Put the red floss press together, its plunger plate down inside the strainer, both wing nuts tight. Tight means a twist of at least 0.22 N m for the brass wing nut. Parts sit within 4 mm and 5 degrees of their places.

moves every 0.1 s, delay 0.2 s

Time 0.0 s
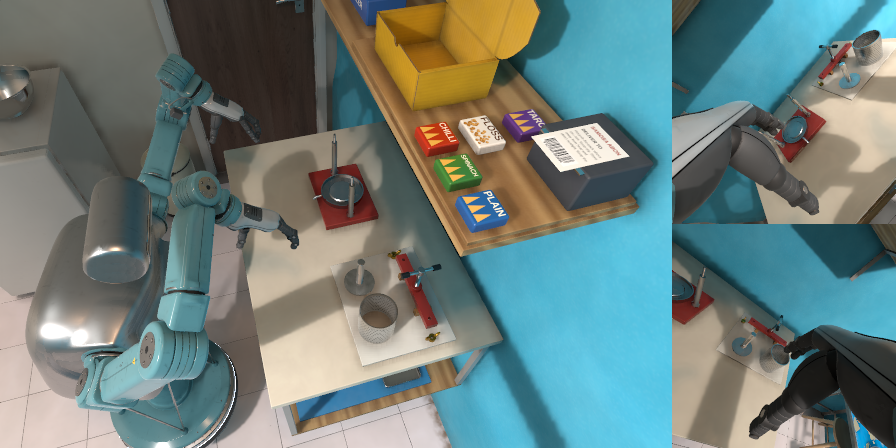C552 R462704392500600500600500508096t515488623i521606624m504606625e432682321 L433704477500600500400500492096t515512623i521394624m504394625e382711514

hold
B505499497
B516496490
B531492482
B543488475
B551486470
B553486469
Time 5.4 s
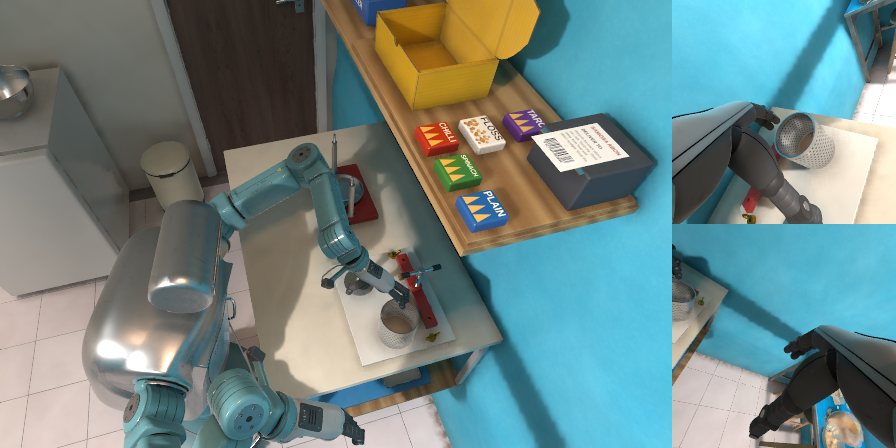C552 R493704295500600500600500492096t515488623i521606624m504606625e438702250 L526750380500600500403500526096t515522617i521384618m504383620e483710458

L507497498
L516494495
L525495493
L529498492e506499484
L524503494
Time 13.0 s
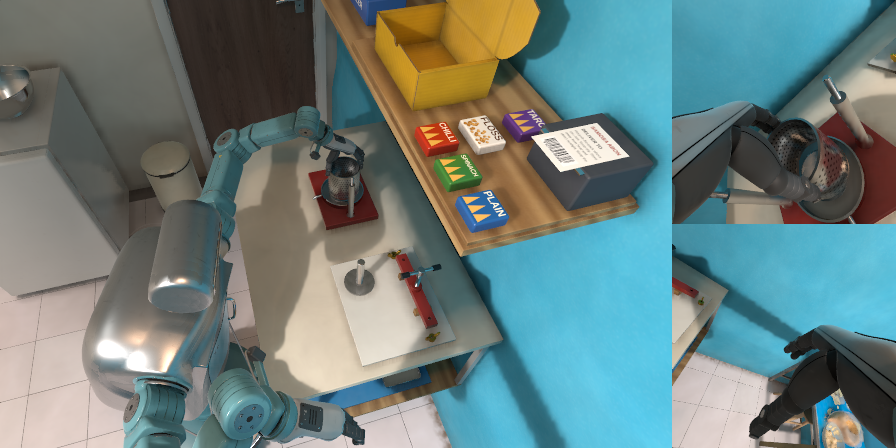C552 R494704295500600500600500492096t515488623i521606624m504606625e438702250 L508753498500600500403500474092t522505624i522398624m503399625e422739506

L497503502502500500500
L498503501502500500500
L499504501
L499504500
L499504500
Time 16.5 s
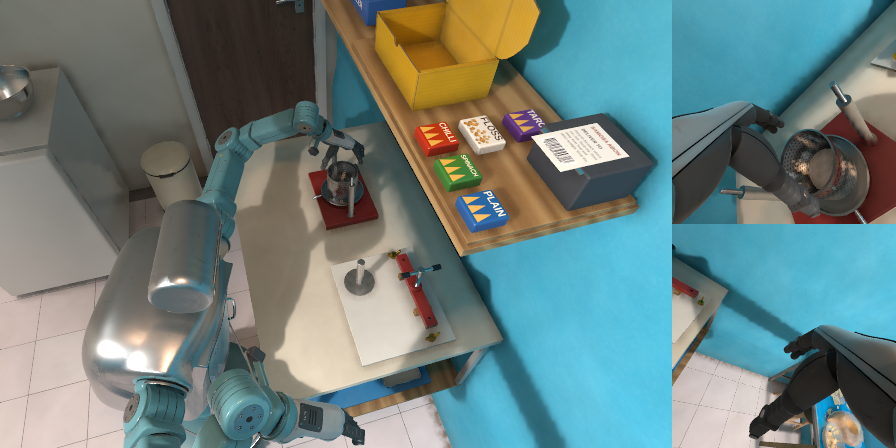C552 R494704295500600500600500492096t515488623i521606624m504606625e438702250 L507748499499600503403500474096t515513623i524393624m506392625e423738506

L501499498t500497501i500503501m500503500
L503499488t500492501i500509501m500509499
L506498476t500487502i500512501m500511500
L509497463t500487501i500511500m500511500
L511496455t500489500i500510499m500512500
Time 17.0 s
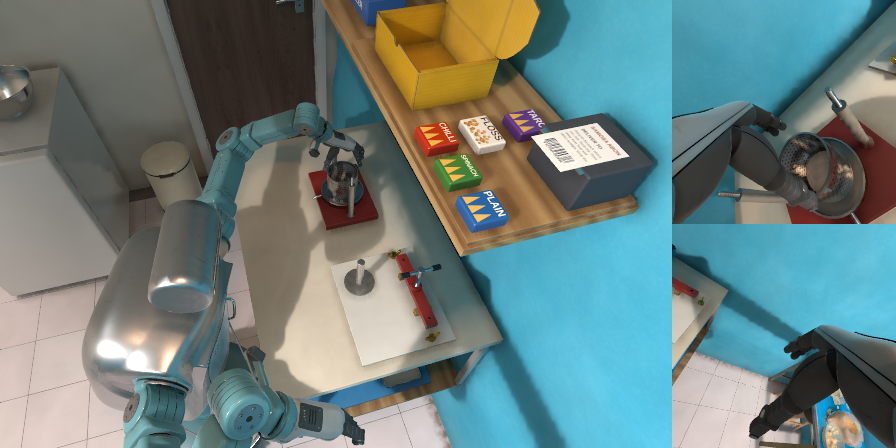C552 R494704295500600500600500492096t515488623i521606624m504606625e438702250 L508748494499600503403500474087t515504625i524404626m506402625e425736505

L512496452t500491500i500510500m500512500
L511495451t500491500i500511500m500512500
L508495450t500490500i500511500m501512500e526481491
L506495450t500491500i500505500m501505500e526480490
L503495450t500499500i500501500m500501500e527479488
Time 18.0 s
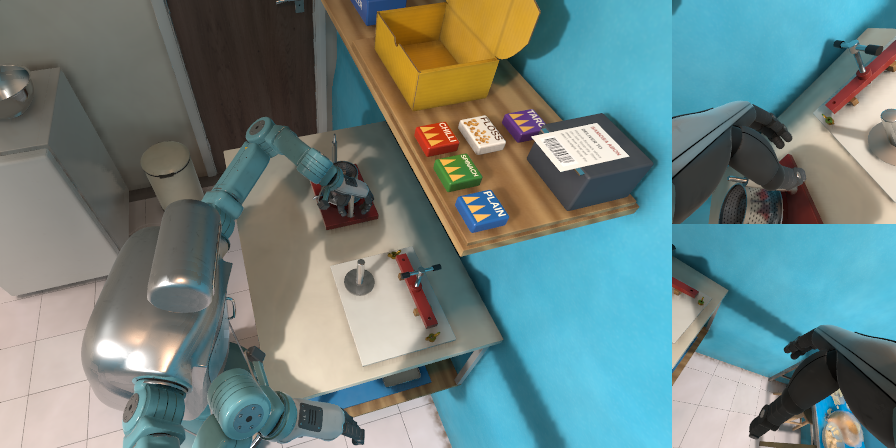C552 R493704295500600500600500492096t515488623i521606624m504606625e438702250 L514743441499600503403500474041t515482625i524426625m507426625e454718494

L502504450499500499500t500501500
L502506453
L502509464499500500500
L501511477
L501507490499500500500
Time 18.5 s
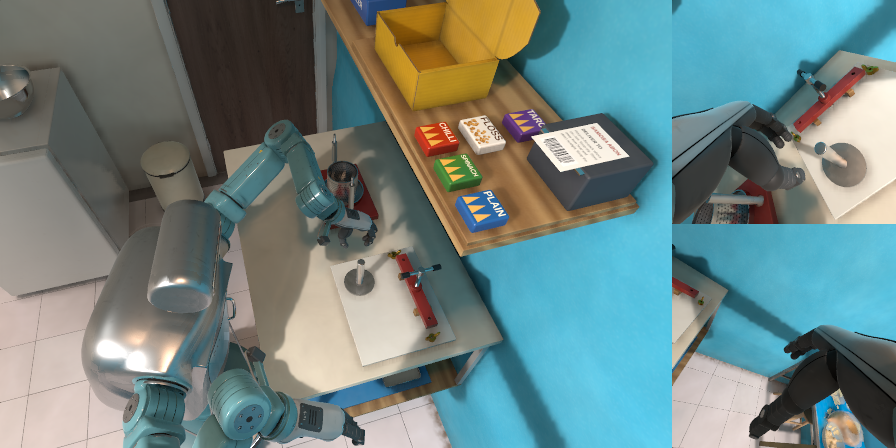C552 R494704295500600500600500492096t515488623i521606624m504606625e438702250 L515747416500600501403500474041t515481624i524425625m507425625e469710479

L500503497
L500500500
hold
L501501500
L507509499
L512518497499500500500
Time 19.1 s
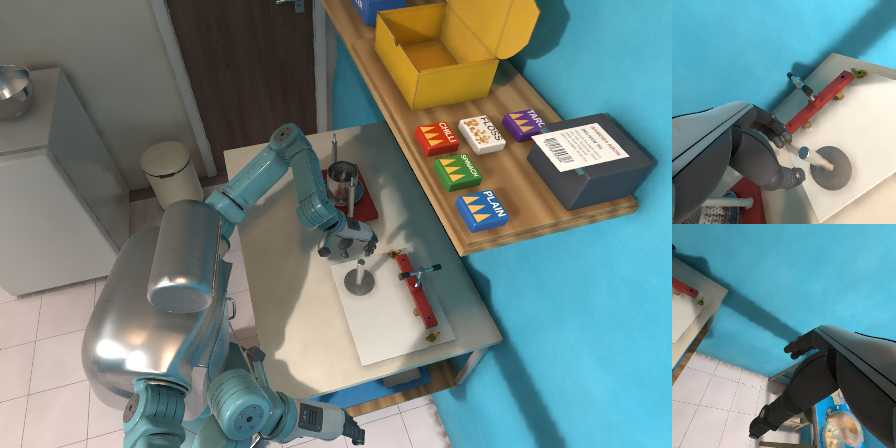C552 R494704295500600500600500492096t515488623i521606624m504606625e438702250 L515748414500600501403500474042t515481624i524425625m507425625e471711477

L509525498e504509500
L504527499e503509501
L501522500e502508502
L500516500
L499508500
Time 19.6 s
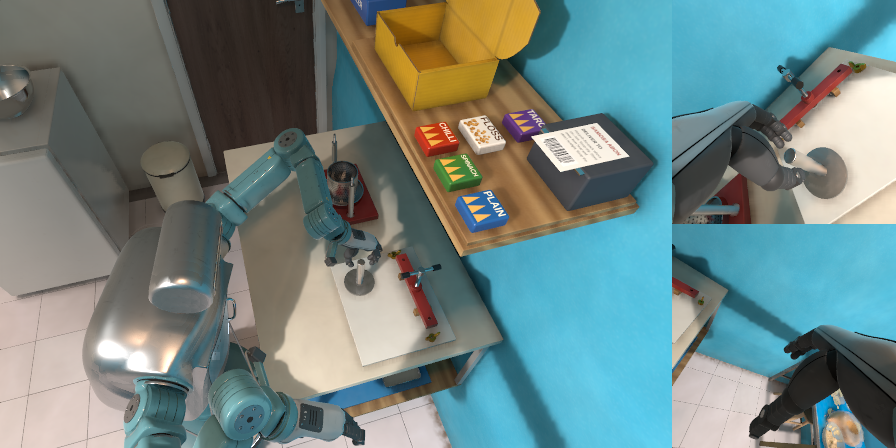C552 R494704295500600500600500492096t515488623i521606624m504606625e438702250 L519760413500600500403500474042t515481624i524425625m507425625e473715477

hold
L500500500
L500500500
Lt500497500i500503500m500502500
Lt500495500i500505500m500505500
Lt500495500i500505500
Lt500496500i500505500m500505500
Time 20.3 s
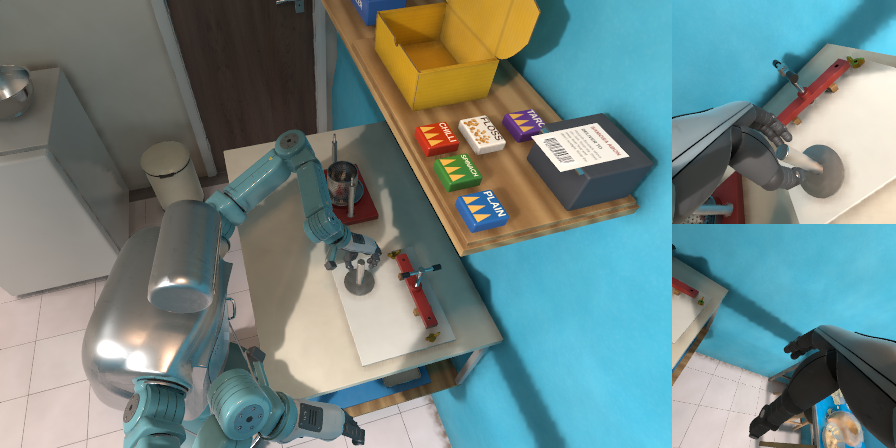C552 R494704295500600500600500492096t515488623i521606624m504606625e438702250 L518762413500600500403500474037t515479624i524428625m507427625e473716477

Lt500496500i500505500m500505500
Lt500496500i500505500m500505500
Lt500496500i500505500m500505500
Lt500496500i500505500m500505500
Lt500496500i500505500m500505500
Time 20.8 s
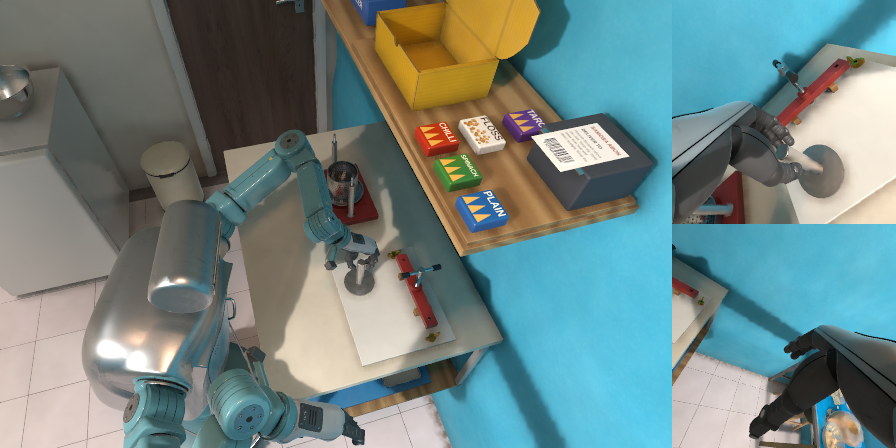C552 R494704295500600500600500492096t515488623i521606624m504606625e438702250 L518762413500600500403500474023t515473624i524435625m507435625e473716477

Lt500496500i500505500m499500500
Lt500498500i500501500m500499500
Lt500495499i499502499m500503499
Lt501490497i499505498m500506498
Lt501491497
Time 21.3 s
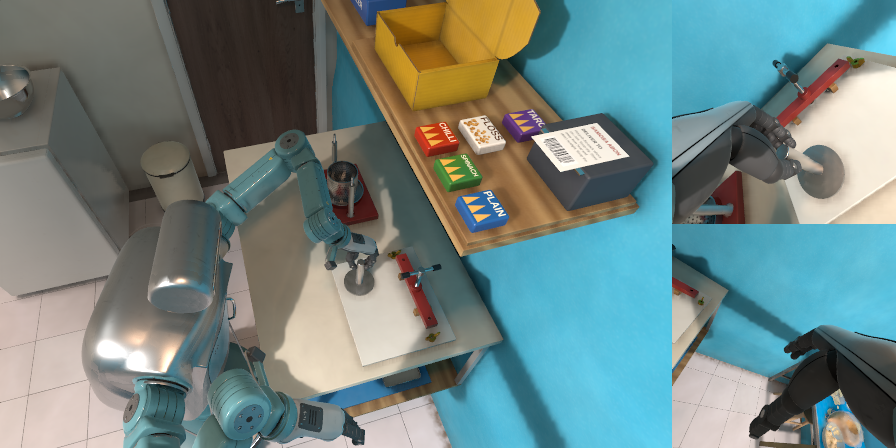C552 R494704295500600500600500492096t515488623i521606624m504606625e438702250 L518762413500600500403500474017t515470625i524439626m506437625e473716477

Lt501490497
hold
Li499506498m500506498
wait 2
L497493509
L492485520
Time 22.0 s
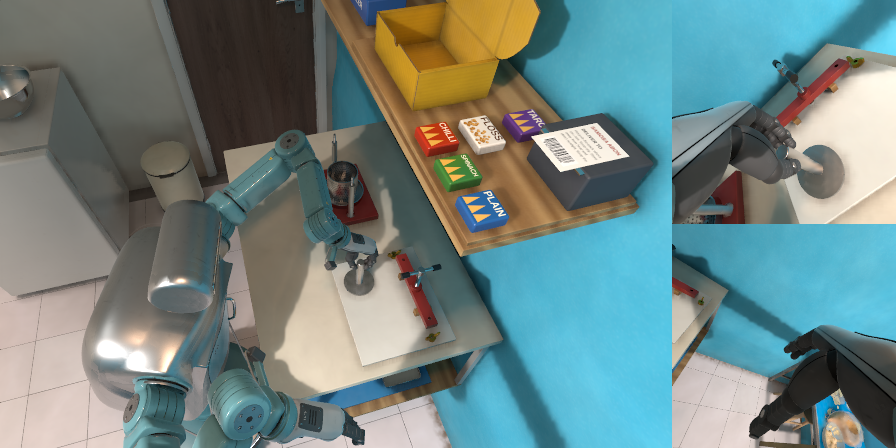C552 R494704295500600500600500492096t515488623i521606624m504606625e438702250 L518762413500600500403500474015t516469624i524440625m507438625e473716477

L486477531t501489497
L481473538
L478471541t501487496i499506498m499506497
L476471541t501486496i499507498m499507497
L476472541t501485495
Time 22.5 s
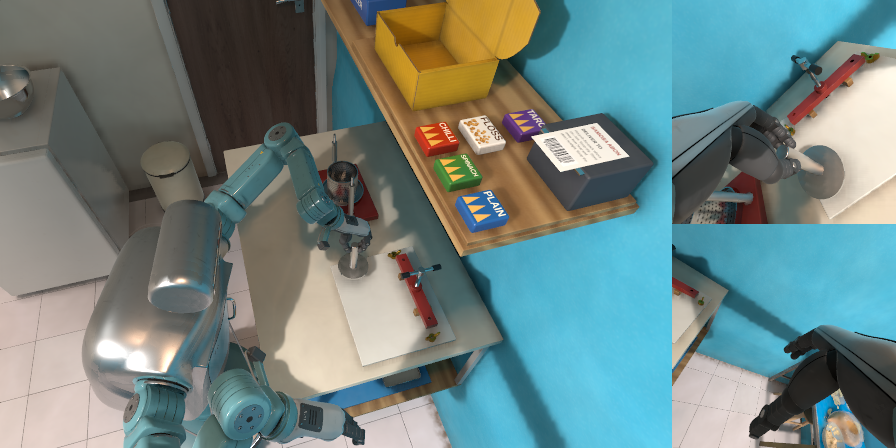C552 R494704295500600500600500492096t515488623i521606624m504606625e438702250 L511751430500600499403500474015t516469624i524440625m506438625e459717490

L476473541
L476473541m500508497
L477473542
L480474544501500500500
L484475546
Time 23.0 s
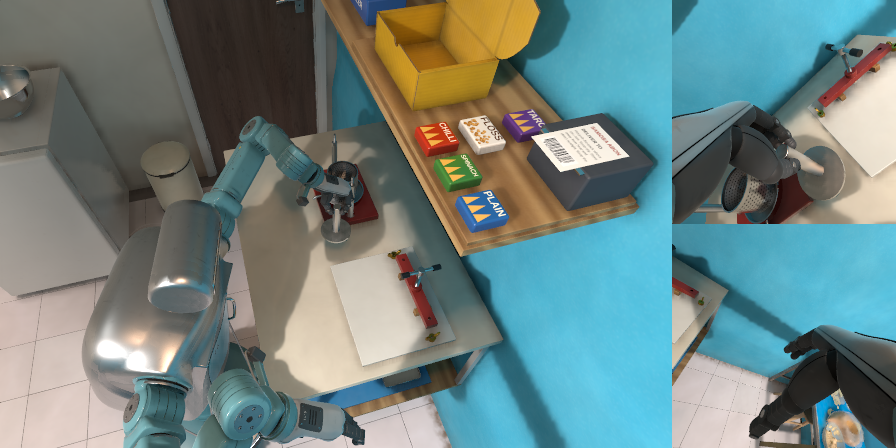C552 R494704295500600500600500492096t515488623i521606624m504606625e438702250 L499738450500600499403500474014t516468624i524441625m506438625e441723501

L491478549
L498482551
L509488551
L518494549
L525500546
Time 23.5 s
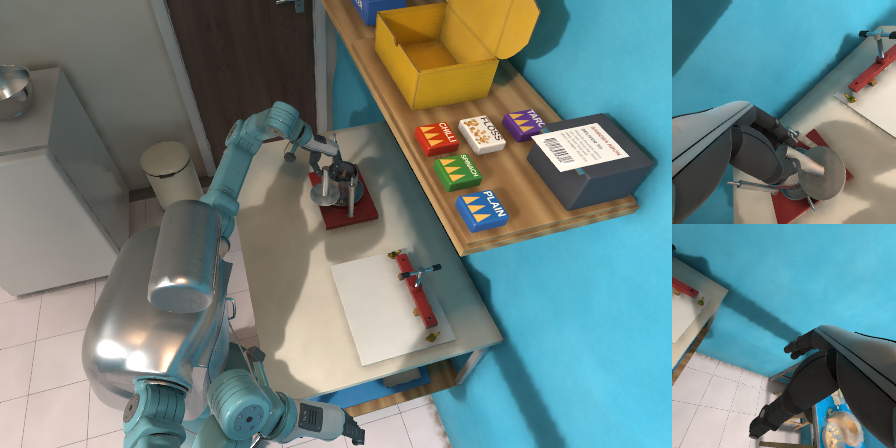C552 R494704295500600500600500492096t515488623i521606624m504606625e438702250 L495727475500600499403500475014t516468624i524441625m506438625e432729504

L527504542
L522507532
L514508520
L507505509
hold
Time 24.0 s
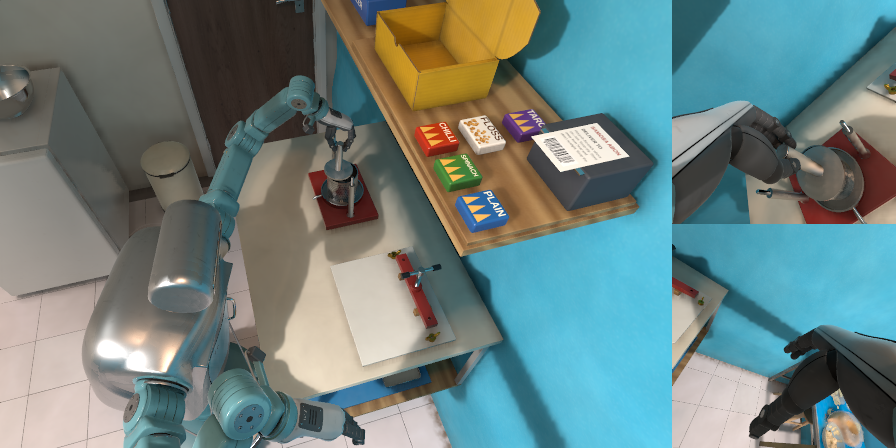C552 R494704295500600500600500492096t515488623i521606624m504606625e438702250 L507729497500600500403500474014t516468624i524440625m506438625e433730504

hold
hold
hold
hold
L500500498
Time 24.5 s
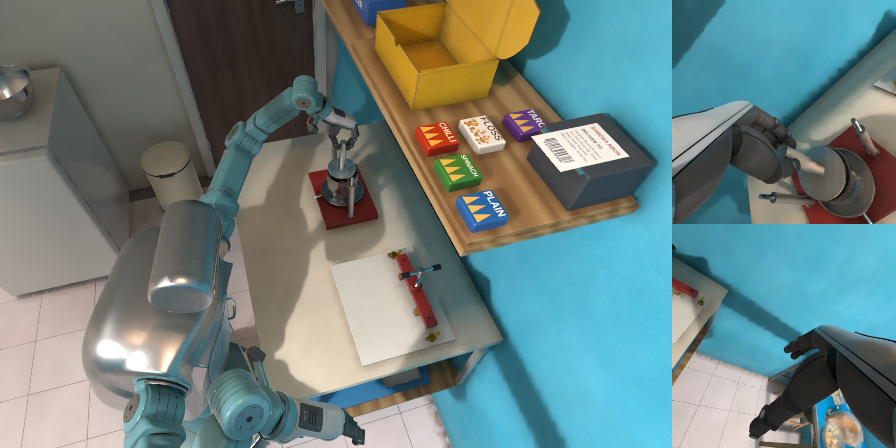C552 R494704295500600500600500492096t515488623i521606624m504606625e438702250 L507729498500600500403500474014t516468624i524440625m506438625e432730504

hold
hold
L500499500
hold
hold
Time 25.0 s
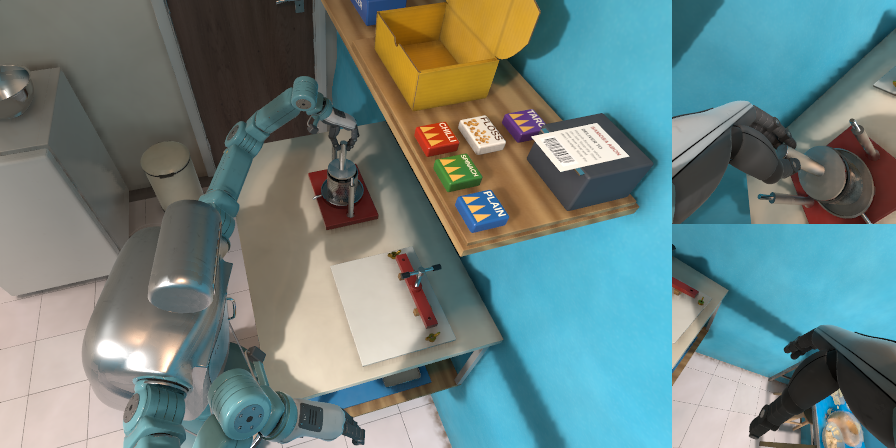C552 R494704295500600500600500492096t515488623i521606624m504606625e438702250 L507729498500600500403500474014t516468624i524440625m506438625e432730504

L501501500
L502503501
L502504501
L501504501
L500504500
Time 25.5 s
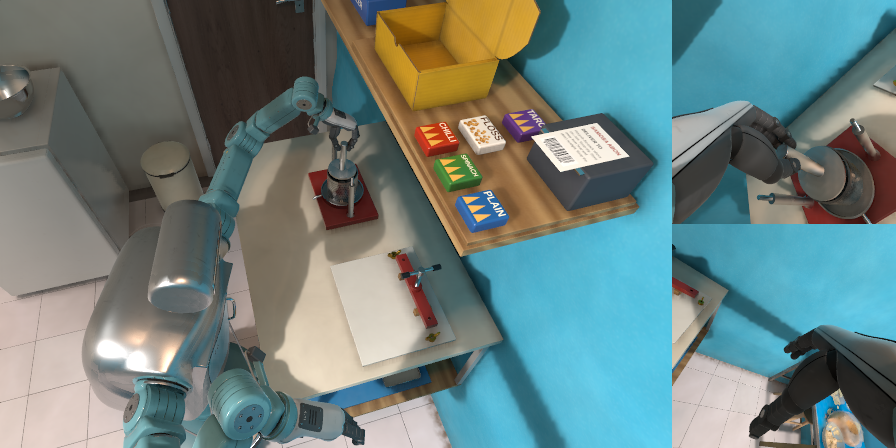C552 R494704295500600500600500492096t515488623i521606624m504606625e438702250 L508730498500600500403500474014t516468624i524440625m506438625e432731504

L500504500
L500504500
L500504500
L500504500
L500504500t500487496i498508497
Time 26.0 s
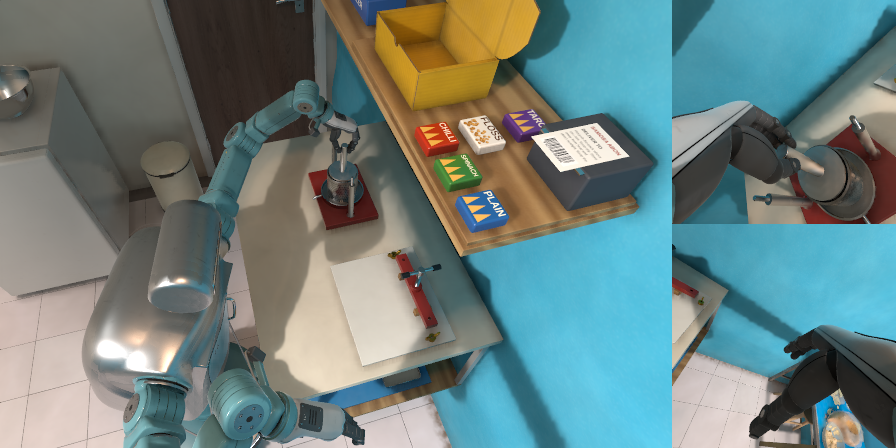C552 R494704295500600500600500492096t515488623i521606624m504606625e438702250 L508733498500600500403500474014t516468624i524440625m506438625e431732504

hold
hold
hold
L499507499
L499516499
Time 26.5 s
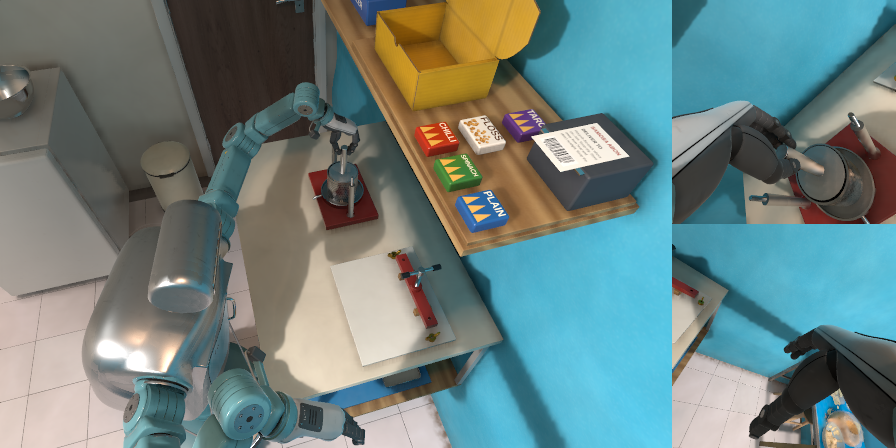C552 R494704295500600500600500492096t515488623i521606624m504606625e438702250 L508734498500600500403500474014t515468624i524441625m506438625e430732505

L499521500
L498521500
L498520499
L499520499
L499520499
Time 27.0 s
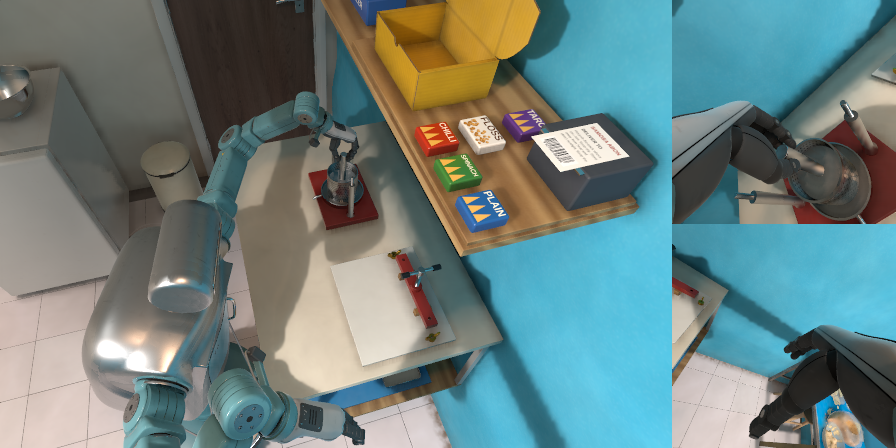C552 R494704295500600500600500492096t515488623i521606624m504606625e438702250 L507745498500600500403500474014t515468624i524441625m506438625e425736505

L499520500e491508501
L499515500e494507501
L500510500e496505500
Re500500499 L500506500e497503500
L499506500
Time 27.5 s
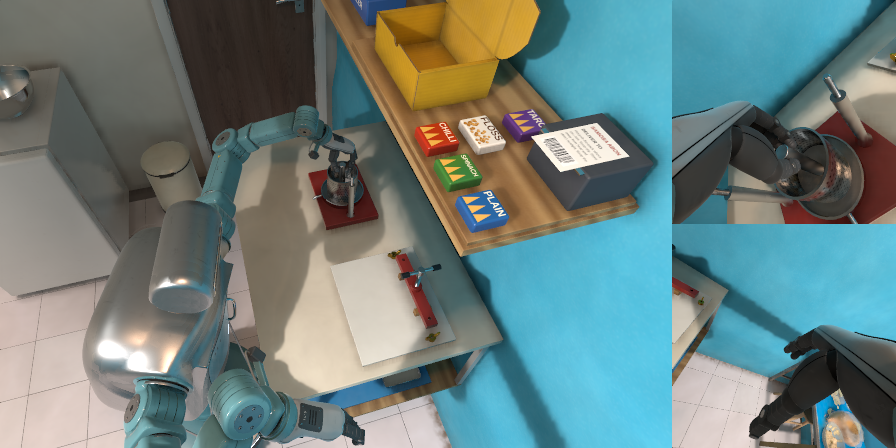C552 R494704295500600500600500492096t515488623i521606624m504606625e438702250 L507754498500600500403500474014t515468624i524441625m506438625e421739506

hold
hold
hold
hold
Lt501489497i499505499m500506497
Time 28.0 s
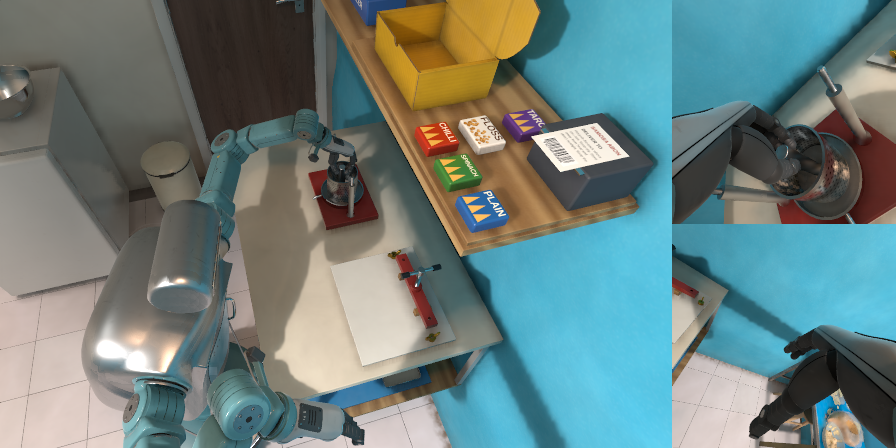C552 R493704295500600500600500492096t515488623i521606624m504606625e438702250 L507755498500600500403500474014t515469624i524441625m506439625e420740506

Lt500496499i499502499m500502499
Lt500501500i500499500m500499500
L500500500t500501500i500499500m500499500
L500499500t500502500i500498500m500498500
L500496500t500502500i500497500m500498500
L500487500t500505500i500493500m500494500
L500479500t500510500i500487500m500489500
L500476500m500490500
L500479500i500493500
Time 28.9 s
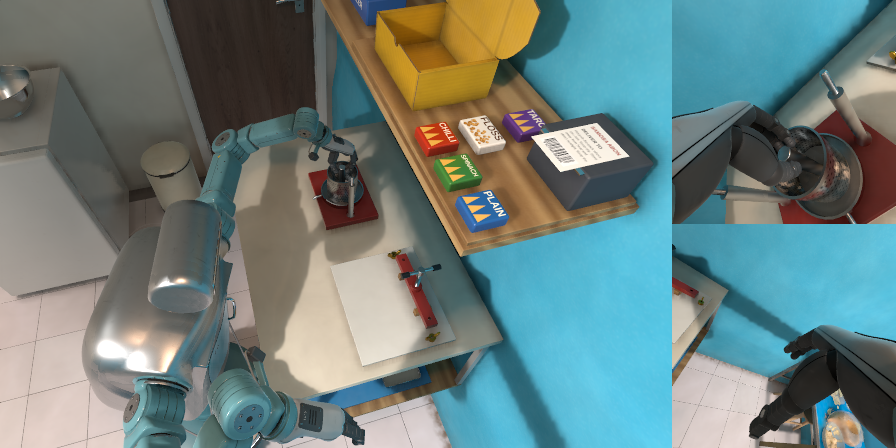C552 R494704295500600500600500492096t515488623i521606624m504606625e438702250 L507750498500600500403500474029t515476624i524432625m506431625e422738506

L500487500
hold
hold
hold
hold
